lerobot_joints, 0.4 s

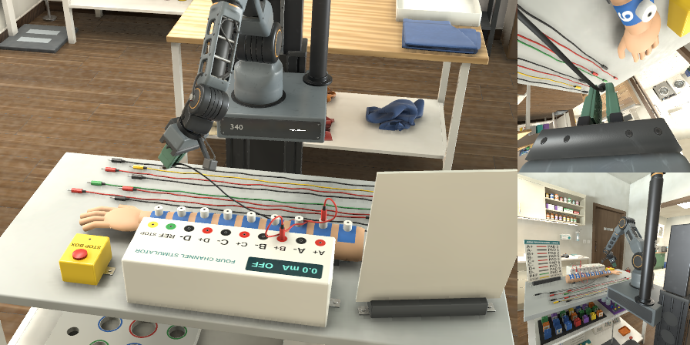R joints 9 30 107 -45 51 -35, 492 -168 158, -5 -54 -84, 85 -46 25, 11. Torso joints 518. Base. Camera 1871 183 1035, -83 -8 -54, -10 99 0
{"j1.pos": 8.6, "j2.pos": 30.0, "j3.pos": 106.6, "j4.pos": -44.7, "j5.pos": 50.7, "j6.pos": -34.8, "grip.pos": 11, "t1.pos": 518.5, "forward.pos": 0.0, "left.pos": 0.0, "turn_left.pos": 0.0}

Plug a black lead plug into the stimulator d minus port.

{"j1.pos": 8.6, "j2.pos": 23.6, "j3.pos": 103.9, "j4.pos": -28.7, "j5.pos": 50.8, "j6.pos": -36.5, "grip.pos": 0, "t1.pos": 518.5, "forward.pos": 0.1, "left.pos": 0.0, "turn_left.pos": 0.0}
